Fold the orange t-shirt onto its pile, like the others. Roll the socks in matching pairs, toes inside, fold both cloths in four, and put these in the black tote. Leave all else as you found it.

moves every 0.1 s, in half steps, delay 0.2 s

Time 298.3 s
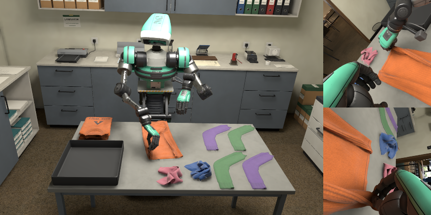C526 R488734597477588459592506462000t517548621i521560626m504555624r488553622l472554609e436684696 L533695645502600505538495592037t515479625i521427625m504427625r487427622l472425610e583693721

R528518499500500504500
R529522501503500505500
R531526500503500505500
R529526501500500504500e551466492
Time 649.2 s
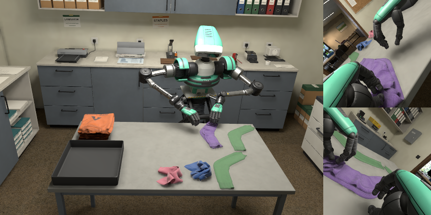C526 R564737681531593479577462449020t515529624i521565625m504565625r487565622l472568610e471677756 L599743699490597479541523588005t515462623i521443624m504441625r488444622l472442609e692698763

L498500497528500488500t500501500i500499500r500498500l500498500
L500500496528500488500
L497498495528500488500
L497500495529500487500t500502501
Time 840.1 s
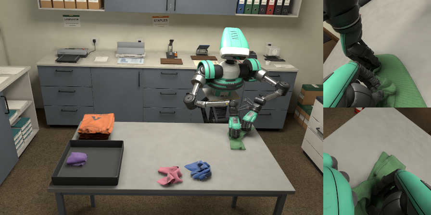C526 R633745660509597523498523403025t515528624i521568625m504568625r487566622l473568609e558712718 L654743675500600500577500564000t517455622i519440626m504445625r487449622l472447609e737690744

R498498504507494500500t500497500i500506500m500507500r500503500l500502500 L502502522502508499500
Rt500494500i500508499m500509500r500506500l500506500 L502504522502506499500
L502504522500506500500
Ri500504500r500503500 L503504524500506500500e513496511
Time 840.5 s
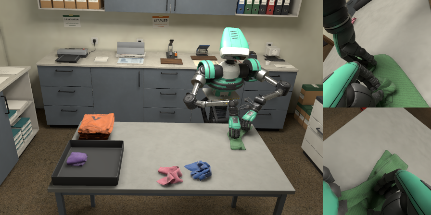C526 R633745661508596528502528404041t515521624i521577625m504577625r487573622l472575609e559711717 L654743679500600500580500560000t517455622i519440626m504445625r487449622l472447609e739690746

Rm500504501 L505504523500506500500e513494511
Ri501500501m500502501 L503504520
Ri501499501 L502504515501504502500
Rm500501501
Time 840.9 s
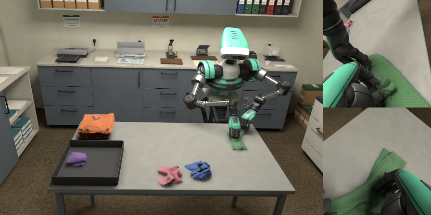C526 R633744661508596529503528404047t515518624i521581625m504580624r487577622l472579609e559711717 L655744683500600500582500557000t517455622i519440626m504444625r487449622l472447609e741690748

Ri500499501m499500502
hold
R500502500503500501500i500499500m499500501
hold
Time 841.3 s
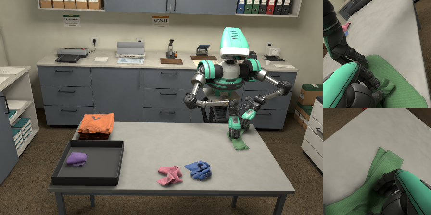C526 R633744661508596528503528404045t515518624i521577626m504578626r487577622l472579609e559711717 L655744685499600500583501555000t517455622i519440626m504444625r487449622l472447609e742690749

hold
Ri499501500m500501501
Rt500499500r500501500 L500498500
R499502498504500500500 L500486496501498497500
R499500498509500499500t500498500i500503500m500503500r500502500l500502500 L500472488500496500500
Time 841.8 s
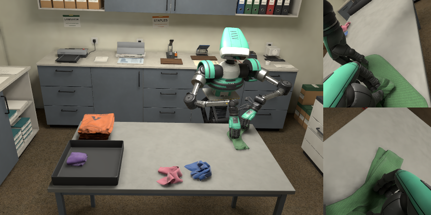C526 R633744661508595529503529404044t515518624i521576625m504577626r487577622l472579609e559711717 L655745685499600500583501555000t517455622i519440626m504444625r487449622l472447609e742690749

R499498498513500502500m499504500 L497460483500494500500
R499496498517500501500t500498500i500504500m499505500r500502500l500503500 L496456482500492500500
R501496497519502500500i500504500m499505500r500502500 L492458484500492500500
R498496497517502501500t500498500i500504500m500505500r500502500l500502500 L490466487500492500500
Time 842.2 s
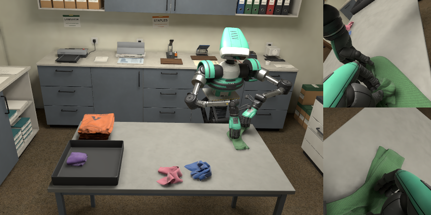C526 R633744661507593536503536407047t515516624i521578625m504578625r487578622l472580610e561711716 L655738683500600500581500558000t517455622i519440626m504445625r487449622l472447609e741688748

R499498498517500501500i500504500 L488474491500490500500
R499500498514500501500 L486484497500488500500
L482492502500482500500
R500502500503500501500 L473498505500476500500
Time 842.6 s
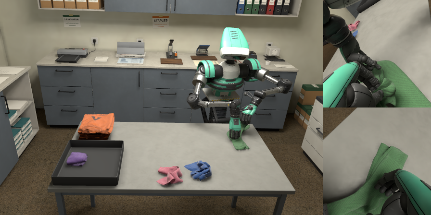C526 R633743661507587549502549413052t514514624i521581625m504581625r487580622l472583610e565709713 L652732680500600500576500565000t517455622i519440626m504445625r487449622l472447609e739685745

Ri501501500m500502501 L466500509500474500500
L465500512500474500500e481492484
Rm500501501 L470500516500476500500
L475504517500478500500
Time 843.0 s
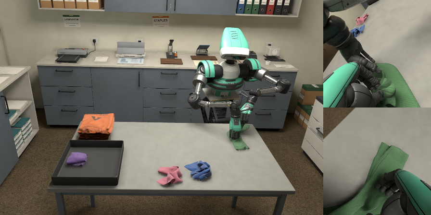C526 R633742661507586550502550413052t514514624i521581625m504582625r487580622l472583610e566709713 L646731681500600500565500576000t517455622i519440626m504444625r487449622l472447609e737685743

L480516521500484500500
Ri500500501 L484526524500488500500
Rm500501500 L489534523500490500500
L492536521500492500500
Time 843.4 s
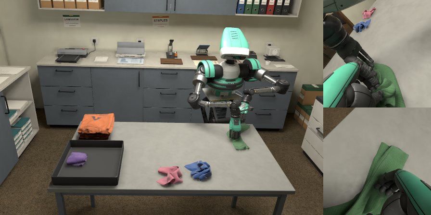C526 R633742661507586550502550413052t514514624i521581625m504581626r487580622l472583610e566709713 L641734686500600500553500585000t517455622i519440626m504444625r487449622l472447609e733686740

Ri500501500m500501500 L502534515502502499500
L515528509502512499500
Ri500502499 L528520504500520500500
L536518501500524500500
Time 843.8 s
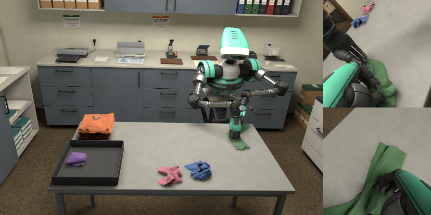C526 R633742661507586550502550413051t514514624i521580626m504581625r487580622l472583610e566709713 L641741689500600500552500585000t517455622i519440626m504444625r487449622l472447609e733689741

L537514496500526500500
Rm500501501 L534512491500526500500e525488518
L526506489500520500500
L518502491500512500500
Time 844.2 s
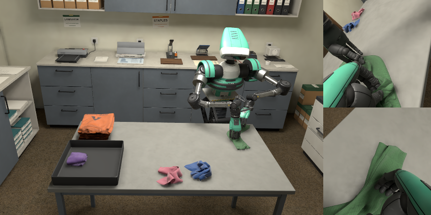C526 R633742661507586550502550413051t514514624i521580625m504580625r487580622l472583610e566709713 L649745689500600500568500573000t517455622i519440626m504444625r487449622l472447609e740689746

Rm499501500 L509500495500506500500
L503500498
Ri499501500m499502500
hold
